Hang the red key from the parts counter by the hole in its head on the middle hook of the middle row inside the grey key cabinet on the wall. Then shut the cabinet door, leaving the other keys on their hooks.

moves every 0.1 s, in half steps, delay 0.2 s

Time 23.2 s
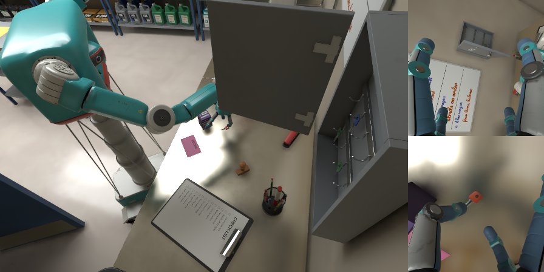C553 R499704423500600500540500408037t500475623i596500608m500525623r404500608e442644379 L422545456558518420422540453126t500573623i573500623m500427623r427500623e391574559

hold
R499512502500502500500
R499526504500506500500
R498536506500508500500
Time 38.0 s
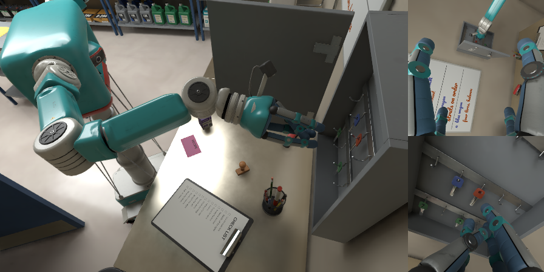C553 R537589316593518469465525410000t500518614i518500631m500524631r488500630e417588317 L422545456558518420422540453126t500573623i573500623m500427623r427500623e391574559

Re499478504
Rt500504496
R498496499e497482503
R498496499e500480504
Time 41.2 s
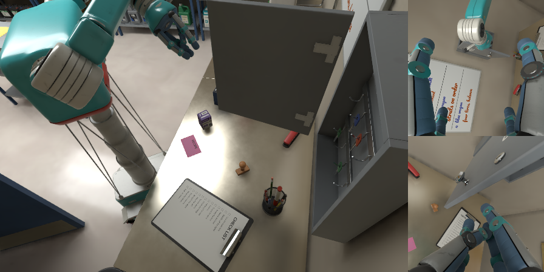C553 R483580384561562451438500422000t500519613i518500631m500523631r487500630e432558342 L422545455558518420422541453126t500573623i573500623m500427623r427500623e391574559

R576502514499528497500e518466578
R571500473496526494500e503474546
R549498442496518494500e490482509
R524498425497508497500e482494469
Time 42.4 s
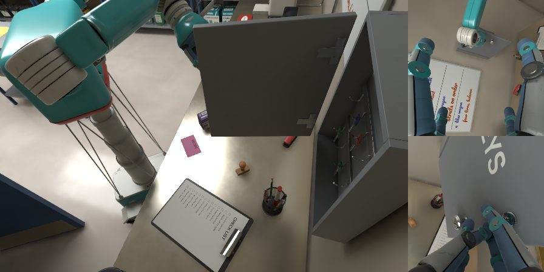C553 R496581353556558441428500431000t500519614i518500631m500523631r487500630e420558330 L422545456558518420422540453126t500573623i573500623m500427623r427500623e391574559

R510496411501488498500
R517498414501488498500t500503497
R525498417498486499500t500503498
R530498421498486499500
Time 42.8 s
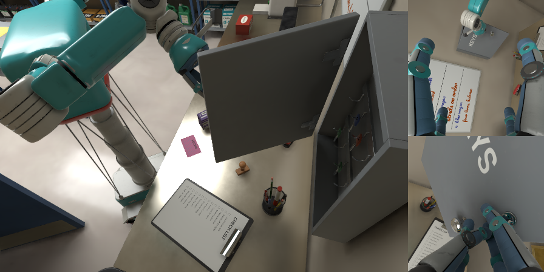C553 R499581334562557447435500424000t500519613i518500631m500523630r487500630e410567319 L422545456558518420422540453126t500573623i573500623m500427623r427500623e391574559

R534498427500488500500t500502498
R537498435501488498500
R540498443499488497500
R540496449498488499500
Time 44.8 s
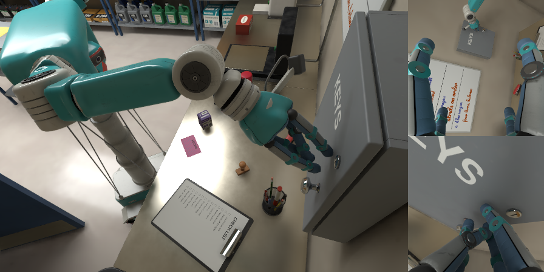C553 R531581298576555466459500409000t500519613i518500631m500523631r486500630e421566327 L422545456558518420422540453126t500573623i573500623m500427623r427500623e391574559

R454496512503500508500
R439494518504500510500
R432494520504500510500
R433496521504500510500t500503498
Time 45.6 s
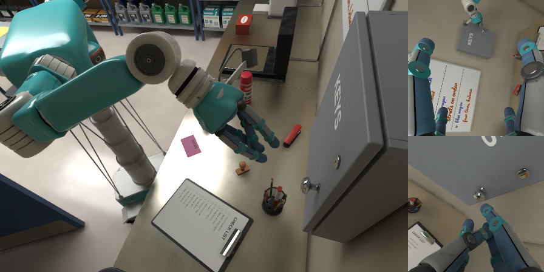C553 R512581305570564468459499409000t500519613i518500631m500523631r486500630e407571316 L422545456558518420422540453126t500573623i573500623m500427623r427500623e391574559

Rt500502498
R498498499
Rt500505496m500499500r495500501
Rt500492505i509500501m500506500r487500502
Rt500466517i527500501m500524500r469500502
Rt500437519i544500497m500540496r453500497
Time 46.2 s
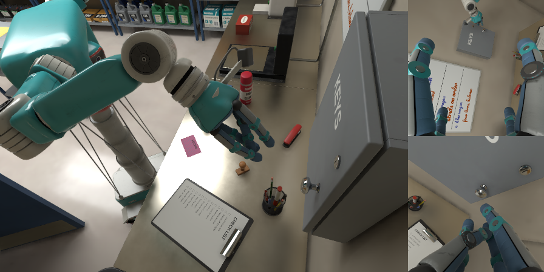C553 R511581305570564469459500409000t500520613i518500631m500524631r485500630e406571316 L422545456558518420422540453126t500573623i573500623m500427623r427500623e391574559

Rt500420505i546500492m500543492r454500494
Ri533500491r464500490
Rm500516494r477500492
Rt500488494
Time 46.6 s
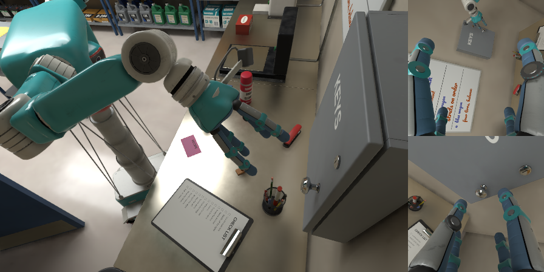C553 R511581305570564469459500409102t500447631i561500628m500563627r445500630e406571316 L422545456558518420422540453126t500573623i573500623m500427623r427500623e391574559

Rt500495497
hold
hold
hold
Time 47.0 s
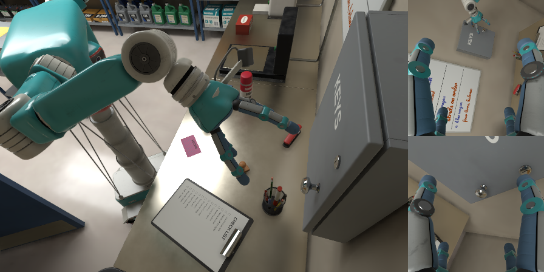C553 R511581305570564469459500409126t500428624i572500623m500573623r428500624e406571316 L422545456558518420422540453126t500573623i573500623m500427623r427500623e391574559

Rm500499500
hold
hold
hold
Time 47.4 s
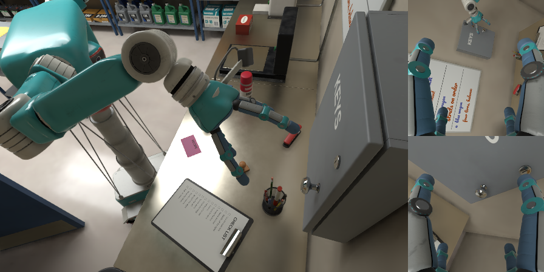C553 R511581305570564469459500409126t500427623i573500623m500573623r427500623e406571316 L422545456558518420422540453126t500573623i573500623m500427623r427500623e391574559

hold
hold
hold
hold
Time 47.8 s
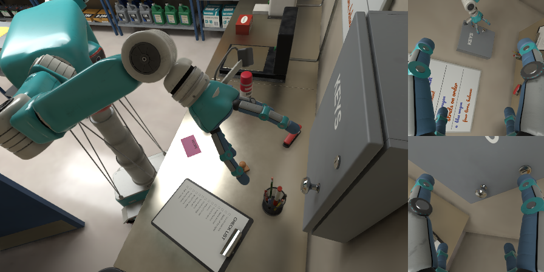C553 R511581305570564469459500409126t500427623i573500623m500572623r427500623e406571316 L422545456558518420422540453126t500573623i573500623m500427623r427500623e391574559

done
